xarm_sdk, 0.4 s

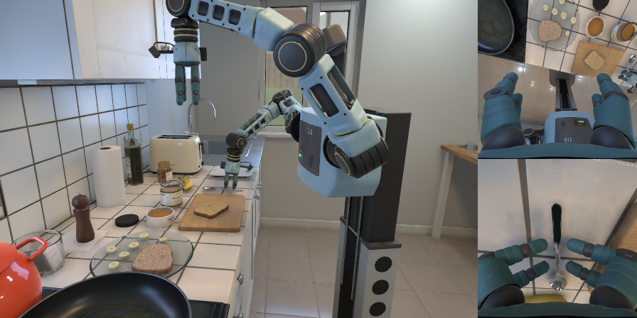R 335 -397 11, 13 -1 -99, 11 99 0, 22, tips 19 -19 109, 19 19 109, -19 19 109, -19 -19 109. L 471 88 444, 0 0 -100, 0 -100 0, 112, tips 19 66 131, 19 -66 131, -19 -66 131, -19 66 131. Base. Camera 428 892 489, -10 -96 -25, -99 11 0
right.set_servo_cartesian([334.8, -396.6, 11.5, 179.8, 7.6, 173.8])
right.set_gripper_position(169)
right.move_thumb(18.6, -19.3, 109.0)
right.move_index(18.6, 19.1, 109.0)
right.move_middle(-18.6, 19.3, 109.1)
right.move_ring(-18.6, -19.4, 109.0)
left.set_servo_cartesian([471.3, 87.5, 443.5, -179.9, 0.1, 0.0])
left.set_gripper_position(850)
left.move_thumb(18.6, 66.1, 131.0)
left.move_index(18.6, -66.1, 131.0)
left.move_middle(-18.6, -66.1, 131.0)
left.move_ring(-18.6, 66.1, 131.0)
base.move(0.0, 0.0, 0.0)

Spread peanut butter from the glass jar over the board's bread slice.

right.set_servo_cartesian([334.8, -396.4, -5.8, 179.9, 7.7, 174.3])
right.set_gripper_position(170)
right.move_thumb(18.6, -19.0, 108.4)
right.move_index(18.6, 19.4, 108.9)
right.move_middle(-18.6, 19.3, 108.8)
right.move_ring(-18.6, -19.5, 108.6)
left.set_servo_cartesian([471.6, 87.1, 443.4, -179.9, 0.1, 0.0])
base.move(0.1, 0.0, 0.0)
